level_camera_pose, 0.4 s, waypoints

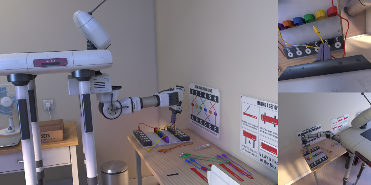R 210 518 1901, -24 97 -5, -25 -1 97, 1. Base. Camera 608, -1 16 99, 100 5 0
R552630725476597495475499597001 B500500500

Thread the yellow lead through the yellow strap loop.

R551632725475597499491499600000
